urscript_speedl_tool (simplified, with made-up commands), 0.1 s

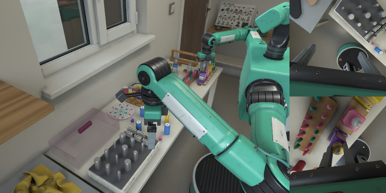R 417 673 1333, 0 100 -1, 98 0 21, 27. L 21 468 489, -2 100 -1, 3 1 100, 110. Base. Camera 783, 0 56 83, 100 0 0

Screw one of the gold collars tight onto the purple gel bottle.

right: speedl(in_tool([-0.001, -0.004, 0.001, -0.02, -0.01, 2.05]), a=5)
right: rq_move(254)
left: speedl(in_tool([0.000, 0.000, 0.000, 0.00, 0.00, 0.00]), a=5)
left: rq_move(0)
set_base([0.000, 0.000, 0.00])
